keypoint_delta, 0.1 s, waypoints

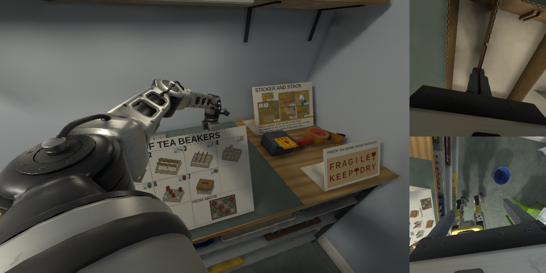R 365 125 -38, 0 100 0, 61 0 -79, 110. L 33 474 617, 0 100 0, 27 0 -96, 2. Base. Head 52 36. Camera 523, 0 59 80, 100 0 0

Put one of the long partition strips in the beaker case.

R500500499 L499509499501500505503500497 B500500500 E499500
